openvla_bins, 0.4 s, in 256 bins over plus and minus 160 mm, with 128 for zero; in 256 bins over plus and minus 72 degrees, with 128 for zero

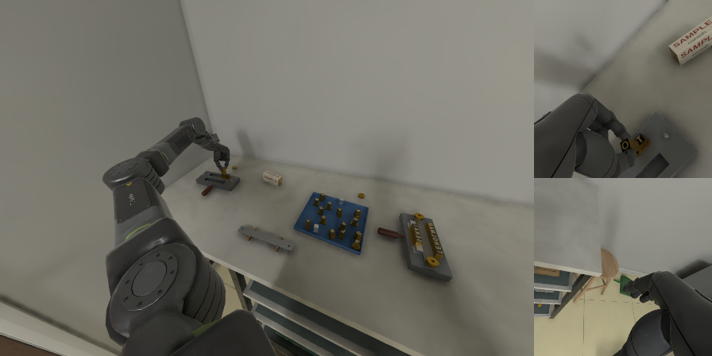R 473 327 -72, 7 82 57, 82 -37 43, 96, tips 15 -12 123, 21 106 124, 4 106 125, -13 107 122, -28 104 102. L -201 -49 819, 0 88 48, -59 38 -71, 2, tips 16 -34 124, 17 -58 126, 6 -45 63, -10 -43 56, -22 -42 51. Base. Head 56 32. Camera 500, -7 -82 -57

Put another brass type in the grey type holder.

128 128 128 128 128 128 255 128 128 128 128 128 128 128 128 128 128 128 128 128 128 128 110 125 142 127 113 119 1 128 128 128 128 128 128 128 128 128 128 128 128 128 128 128 128 128 128 128 128
